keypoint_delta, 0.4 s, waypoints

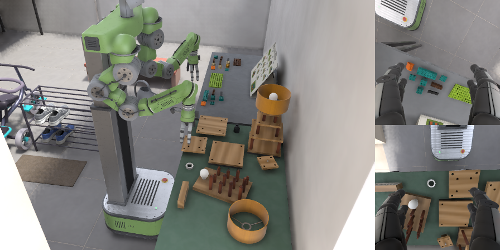R 13 1019 1326, 0 100 0, 18 0 98, 126, tips 18 -73 147, 18 73 147, -18 73 147, -18 -73 147. L 46 1053 2031, 0 100 0, -20 0 98, 126, tips 18 74 147, 18 -74 147, -18 -74 147, -18 74 147. Base. Camera 1228, 1 59 81, 100 -1 0

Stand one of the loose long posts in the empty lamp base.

R523511496508499525489500472t500515500i500481500m500481500r500519500 L501500500500501500500501500
